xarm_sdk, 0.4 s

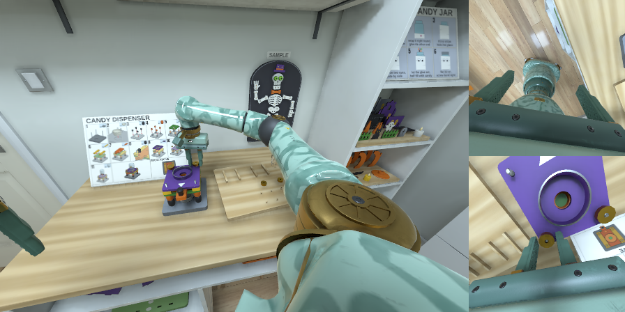R 541 -446 126, 1 0 -100, 88 48 1, 31. L 412 18 285, 0 0 -100, 0 -100 0, 110. Base. Head -60 32. Camera 144 -78 478, 43 -73 -53, -86 -51 0
right.set_servo_cartesian([541.0, -446.1, 125.8, 179.7, 0.1, 118.5])
right.set_gripper_position(241)
left.set_servo_cartesian([412.2, 17.8, 284.9, -180.0, 0.1, 0.0])
left.set_gripper_position(850)
base.move(0.0, 0.0, 0.0)
head.move(-59.5, 31.8)

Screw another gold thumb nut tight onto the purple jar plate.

right.set_servo_cartesian([540.8, -444.7, 126.6, 179.9, 0.3, 171.6])
left.set_servo_cartesian([411.9, 17.8, 285.0, -180.0, 0.0, 0.0])
base.move(0.1, 0.1, 0.0)
